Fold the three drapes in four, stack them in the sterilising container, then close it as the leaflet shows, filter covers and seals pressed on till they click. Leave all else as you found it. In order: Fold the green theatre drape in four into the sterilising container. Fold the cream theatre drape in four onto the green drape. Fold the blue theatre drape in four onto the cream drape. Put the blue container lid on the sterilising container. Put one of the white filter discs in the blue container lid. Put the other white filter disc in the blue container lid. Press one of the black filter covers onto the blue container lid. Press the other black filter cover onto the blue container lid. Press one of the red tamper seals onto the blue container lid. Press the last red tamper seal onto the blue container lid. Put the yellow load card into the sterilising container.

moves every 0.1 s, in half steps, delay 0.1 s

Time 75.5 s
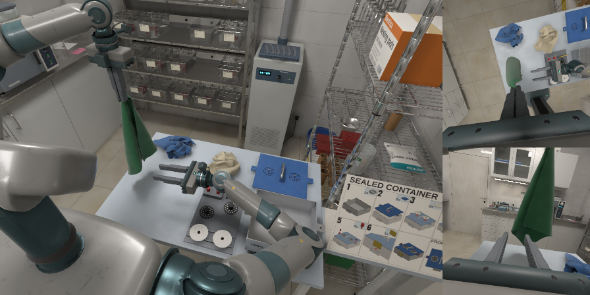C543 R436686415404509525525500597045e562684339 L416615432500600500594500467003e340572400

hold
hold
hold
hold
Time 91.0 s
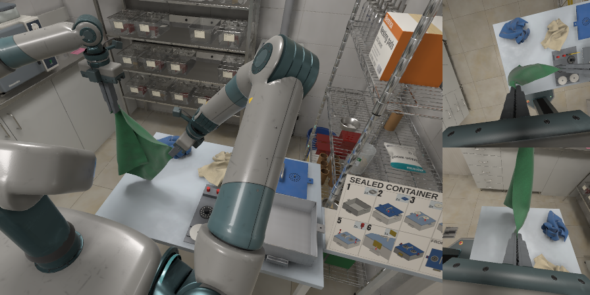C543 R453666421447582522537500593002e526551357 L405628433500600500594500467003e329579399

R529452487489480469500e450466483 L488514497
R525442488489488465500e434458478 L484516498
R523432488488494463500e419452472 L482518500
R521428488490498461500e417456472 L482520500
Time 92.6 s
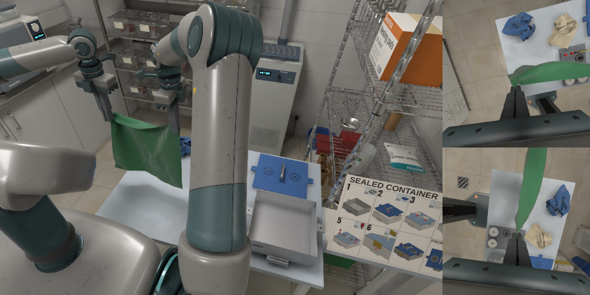C543 R460637418500600500525500597002e499537348 L397637434500600500594500467003e322586397

hold
hold
hold
hold
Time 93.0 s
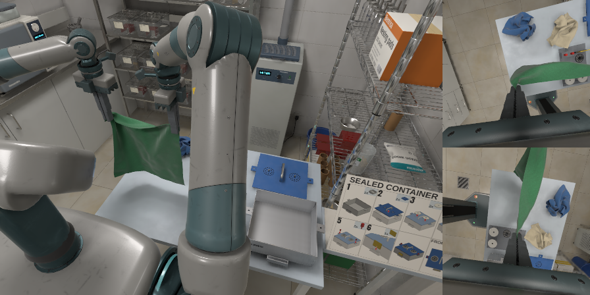C543 R460638418500600500525500597002e499537348 L397638434500600500594500467003e322586397

hold
hold
hold
hold
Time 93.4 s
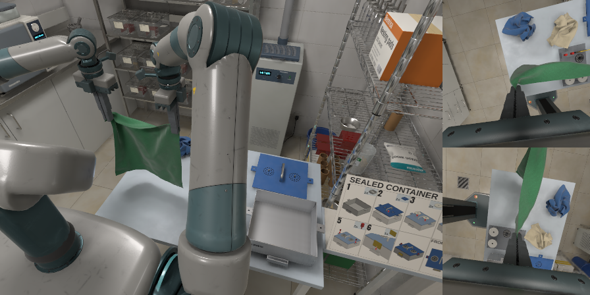C543 R460638418500600500525500597002e499537348 L397637434500600500594500467003e322586397

hold
hold
hold
hold
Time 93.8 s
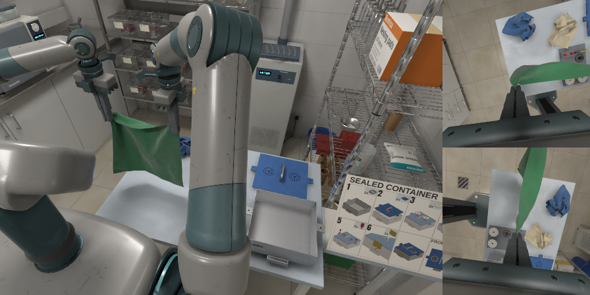C543 R460638418500600500525500597002e499537348 L397637434500600500594500467003e322586397

hold
hold
hold
hold
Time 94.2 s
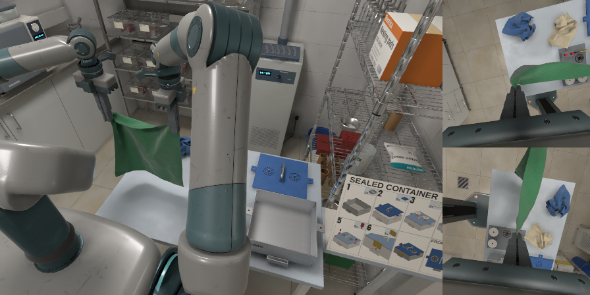C543 R460638418500600500525500597002e499537348 L397637434500600500594500467003e322586397

hold
hold
hold
hold
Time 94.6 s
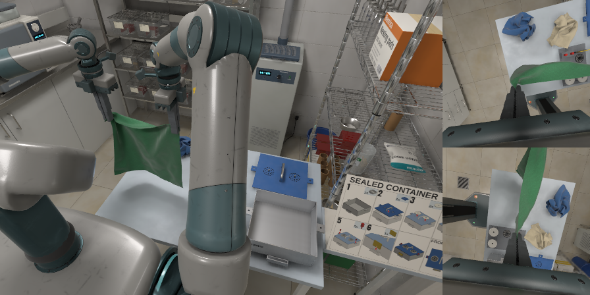C543 R460638418500600500525500597002e499537348 L397637434500600500594500467003e322586397

hold
hold
hold
hold
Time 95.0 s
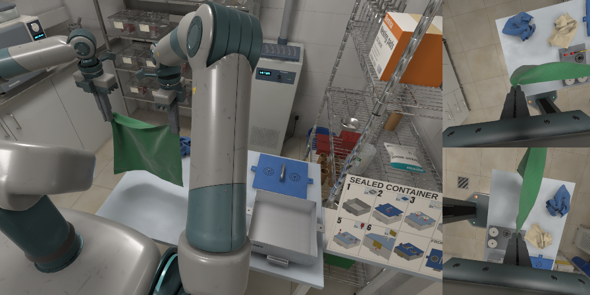C543 R460638418500600500525500597002e499537348 L397637434500600500594500467003e322586397

hold
hold
hold
hold
R508498503500492500500 L505498485500496500500
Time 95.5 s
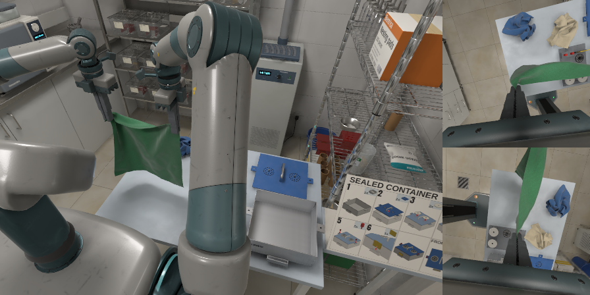C543 R460638418500600500525500597002e499537348 L397637434500600500594500467003e322586397

R515498509500484502500e530520521 L506500475500492500500
R519500514500478504500e547526528 L509500467500488500500
R522500516500476504500e553530529 L509500465500488500500
R524500516502476504500e551530527 L511500465500488500500
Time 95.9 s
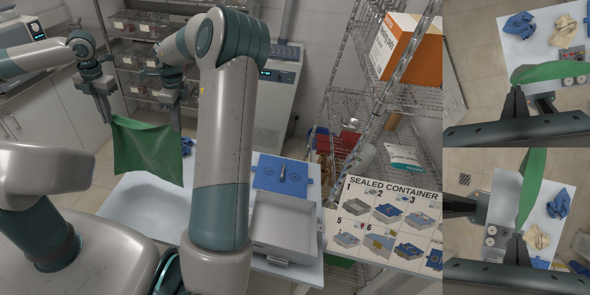C543 R462638420499600500518500598002e502539350 L398638431500600500596500471003e322585397

R522502516502476504500e549532527 L508500463500488500500
R522500516502476504500e549534525 L506500463500486500500
R520500516502476504500e547534528 L508500463500486500500
R520500516502476504500e545536526 L510500463500486500500
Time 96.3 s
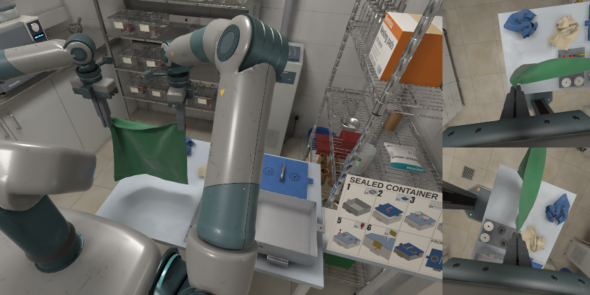C543 R465638423496600500504500600002e510543353 L399638426500600500598500478003e321585396

R518500518502476504500e541536526 L514498462500488500500
R518500518502476504500e539538526 L514500460500488500500
R516500519502476504500e535538525 L514498460498488500500
R514500517502478504500e530534523 L514500460498486500500
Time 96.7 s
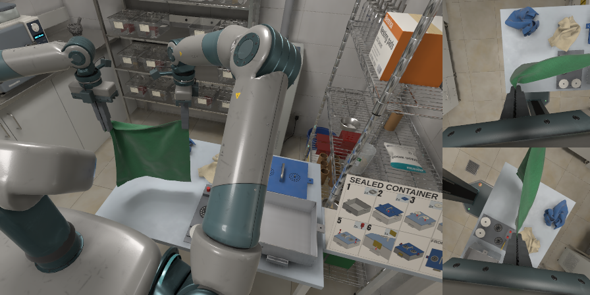C543 R467638426494600501491499600002e517548356 L401638420500600501599500485003e320583395

R514500517504476504500 L516500462498486500500
R514500519504476504500 L516500462500486500500
R514500519504476504500 L516500462500486500500
R512502517502476502500 L518500460500488500500
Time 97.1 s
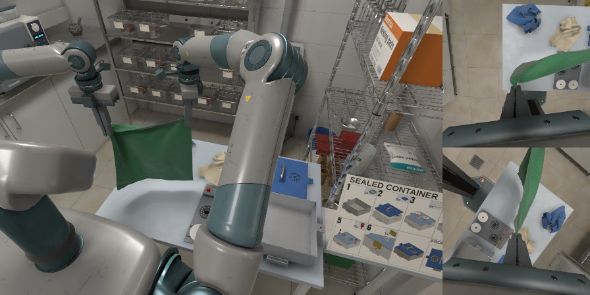C543 R469638429492600502478497598002e522552359 L403639415500600500600500492003e321582395

R510502517502476502500 L520500462500488500500e512484501
R508500517504478504500 L522500462500486500500
R508500517504478504500 L522500462500486500500
R508500517504476504500 L524500461500486500500
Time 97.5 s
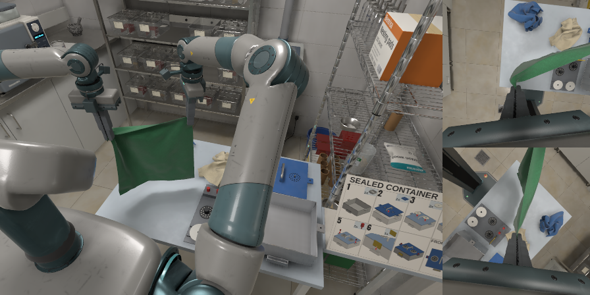C543 R471639432491600502467495594002e524556361 L405639410500600500600500498003e322580395

R508500517504476504500 L524498461500488500500
R508500517504476504500 L522498462500486500500
R508500517504476504500 L522500462500486500500
R504500516504476504500 L525500463500486500500
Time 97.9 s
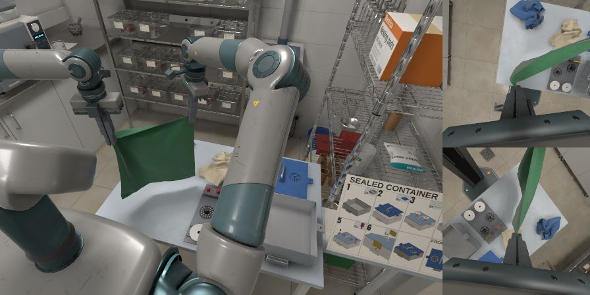C543 R471639435488599503456493589002e526559363 L409639404500600500600500506003e325577395

R501500514504476504500 L529500463500488500500
R499500514504478502500 L531500465498488500500
R499498514504478502500 L533500467498486500500e533478507
R497500514504478504500 L533500467498486500500
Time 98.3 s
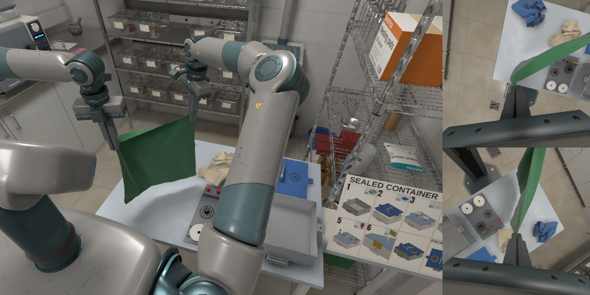C543 R472640439486599503444490582002e527562365 L414640398500600500599500514003e329574396

R497500512506476503500 L533500467500486500500
R497500512506476503500 L533500465500486500500
R497500512506476503500 L533500467500486500500
R495500511504476504500 L533500467500486500500
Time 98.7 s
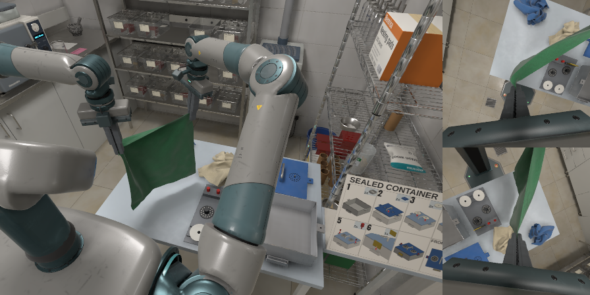C543 R471640441485599504435487575002e528565367 L418640394500600500598500520003e334571397

R493500511504476504500e493516511 L535500470500488500500
R493500509506476503500e493514511 L537500470500488500500
R493500507506478501500e495514511 L537500470500488500500
R491500507506478501500e497518512 L537500470500486500500
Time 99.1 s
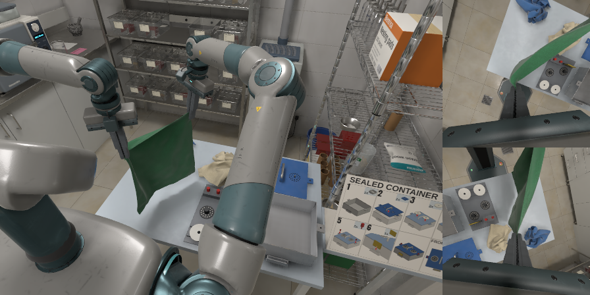C543 R470640443482598504425483564002e528567368 L424640389500600500596500528003e340567398

R491500507506478503500e497520514 L537500472500486500500
R491500507506476503500 L537500472500486500500
R491500507506476503500 L538500474500486500500
R490498505506476503500 L540500474500486500500e546480502
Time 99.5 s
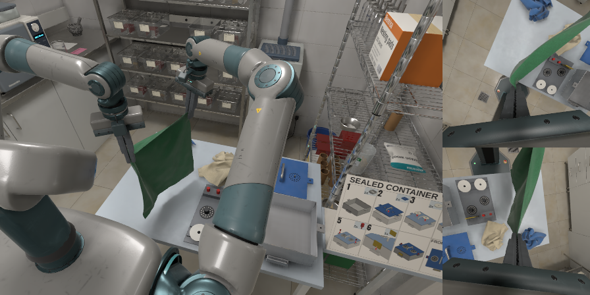C543 R468641445480598505418481553002e528569369 L430641385500600500594500535003e346564398

R488500503506476503500 L540500476500486500500e548480501
R488500501506476503500 L542502478500486500500e548480501
R488500501506478501500 L542500478500488500500
R488500501506478501500 L542500478500488500500
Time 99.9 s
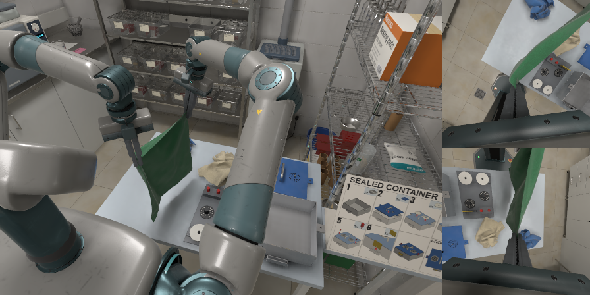C543 R466641446478597505412478541002e528571371 L437641382500600500591500542003e354560398

R486500501508478501500 L542500478500488500500
R486500501508476503500 L540500480500486498500
R486500501506478503500 L538500480500486498500
R492500499504484502500 L529500485
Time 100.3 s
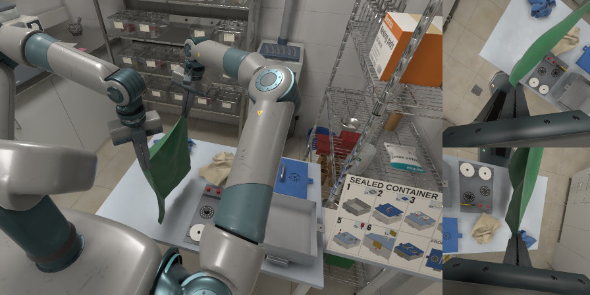C543 R464641447477597506408476531002e528572371 L442641379500600500588500547003e362557398

hold
hold
hold
hold
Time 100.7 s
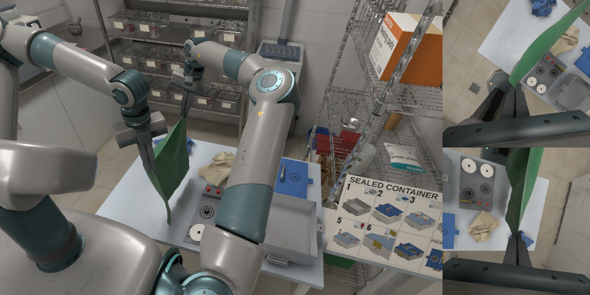C543 R463641447475597506406475524002e528574372 L446641378500600500586500551003e365557398

hold
hold
hold
hold
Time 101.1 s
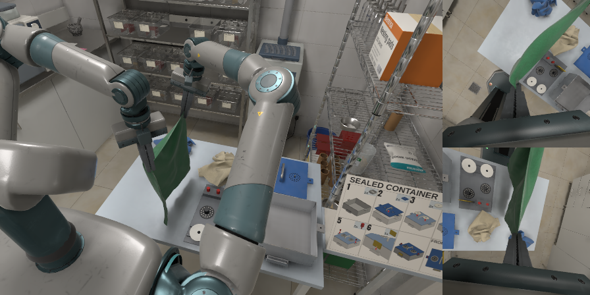C543 R463641447476597506406475524002e528574372 L446641378500600500586500551003e365557398

hold
hold
hold
hold
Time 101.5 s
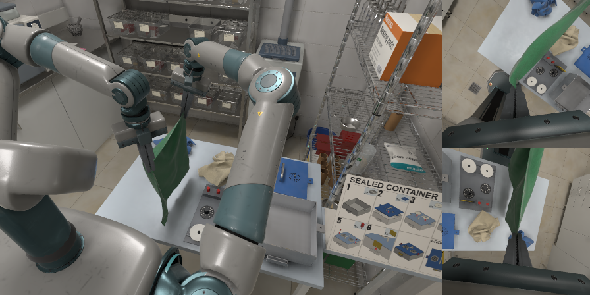C543 R463641447476597506406475524002e528574372 L446641378500600500586500551003e365557398

hold
hold
hold
hold
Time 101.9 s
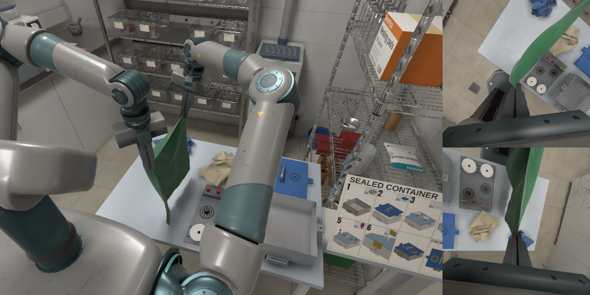C543 R463641447476597506406475524002e528574372 L446641378500600500586500551003e365557398

hold
hold
hold
hold
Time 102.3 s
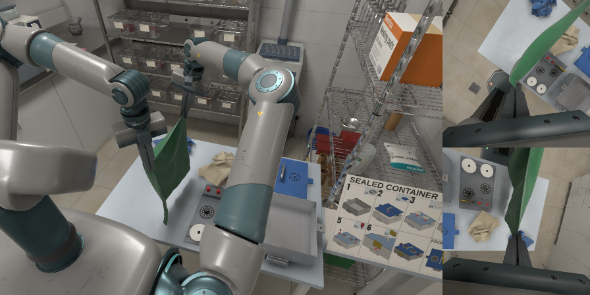C543 R463641447476597506406475524002e528574372 L446641378500600500586500551003e365557398

hold
hold
hold
hold
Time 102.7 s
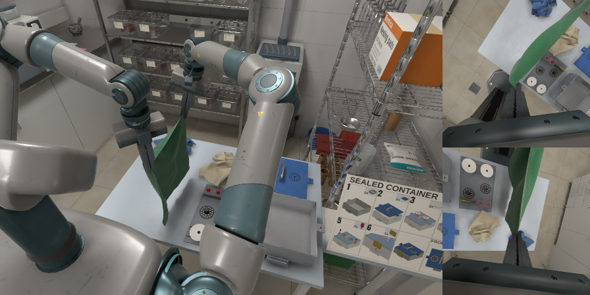C543 R463641447476597506406475524002e528574372 L446641378500600500586500551003e365557398

hold
hold
hold
hold
R492512501500500504500 L492512499
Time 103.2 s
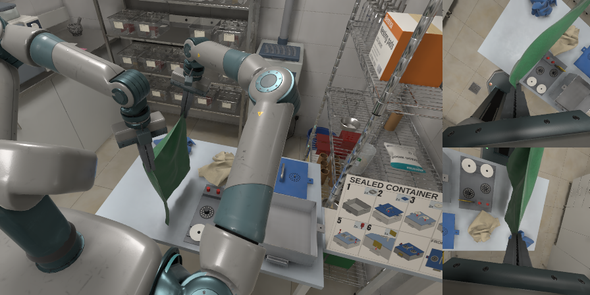C543 R463641447476597506406475524002e528574372 L446641378500600500586500551003e365557398

R482526504503500506500 L484528500500500502500e493510507
R476540504503500506500 L476540502
R475544506503498506500 L474544505
R474544505503498508500 L474544505
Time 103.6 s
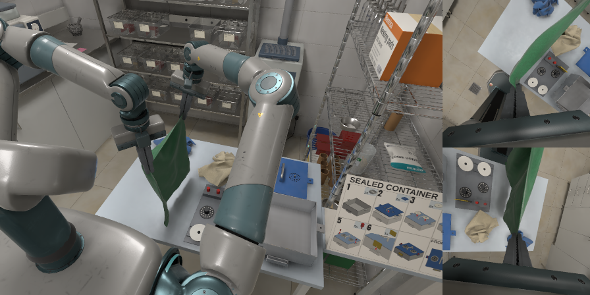C543 R461645448473596507407473524002e528576373 L444645378500600500586500551003e365558398

R472544505503500508500 L472546503
R469542507503500508500 L468544505
R465542507503500506500e482528520 L462542506
R459540508503500506500e478528520 L459540508
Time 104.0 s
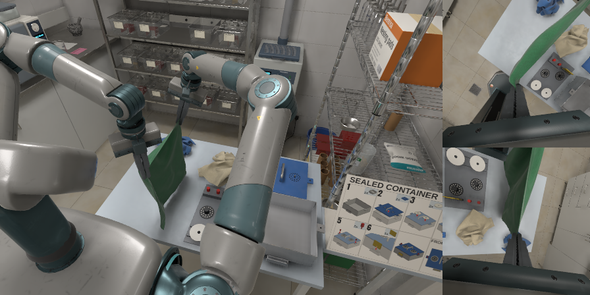C543 R457652449470595508408469524002e528581375 L440652379499600500586500551003e362562401

R457540508503500506500e476528520 L457540508
R455540508503500508500 L457540508
R457538508 L459540508
R459538508503500508500 L458540506
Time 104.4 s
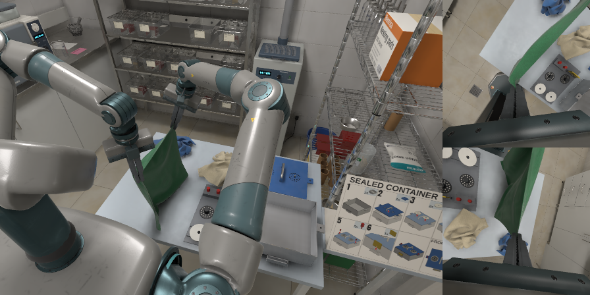C543 R450659451467594509409466523002e525584378 L433659381500600500586500551003e356566403

R459540508 L458540506e462530506
R459540508503500508500 L459540508e460530504
R459540508 L459540508
R459538508503500508500 L457540508
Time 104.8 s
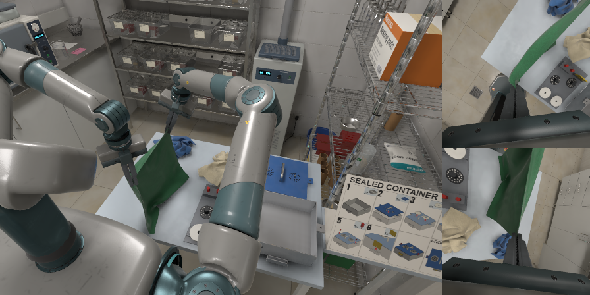C543 R443665452464593509410463523002e521589381 L426666383500600500586500551003e349571403

R457538508 L457540508
R457538508503500508500 L457540508
R459536510 L459538508
R459536508503500508500 L459538508
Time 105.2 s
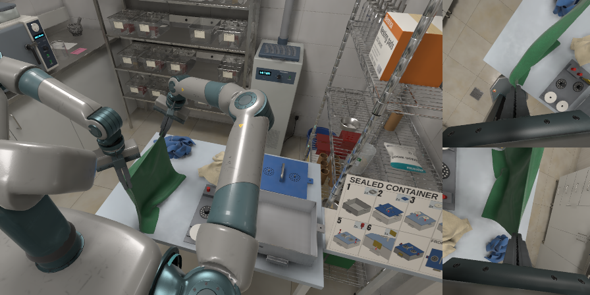C543 R436672454461591510411459522002e518595383 L419672385500600500586500551003e342576404

R459536508 L459536508
R459536508503500508500e467536515 L459536508
R459538508 L458538506e457532494
R457536508503500508500 L459538508
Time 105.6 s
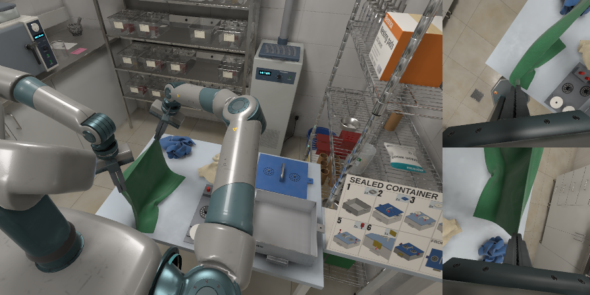C543 R429678456458590511413456522002e513600386 L412679386500600500586500551003e335583403

R459536508 L459536508
R459536508503500508500 L459536508
R459536508 L459536508
R459538508503500508500 L459538508
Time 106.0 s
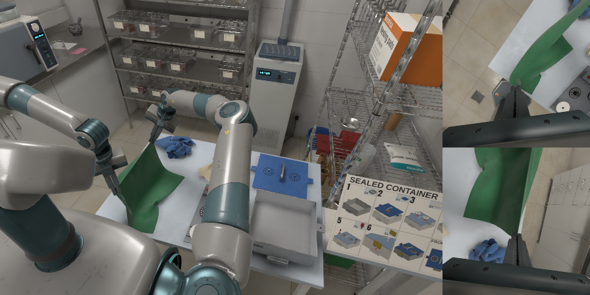C543 R422684458455588512414453522002e508605387 L405685388500600500586500551003e328588402

R461534508 L461536508
R472524505 L472526503
R484512502
L496502498
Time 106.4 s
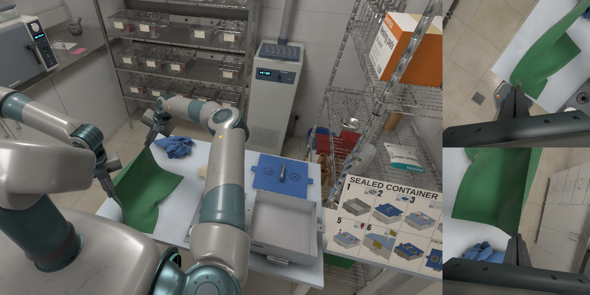C543 R416690459452587512416451521002e504611389 L399691390500600500586500551003e321594400

R502498498500500502500
L502498498
hold
hold
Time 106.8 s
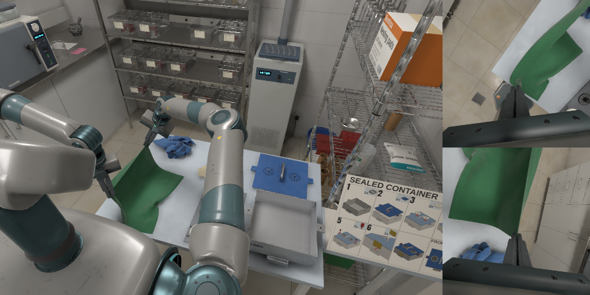C543 R415691460452587512416450521002e503612389 L398691390499600500586500551003e320594399

R498498498 L498498498
R486498503502500504500 L486498503
R473498511503500508500 L473498511
R462496518503502512500 L464498518
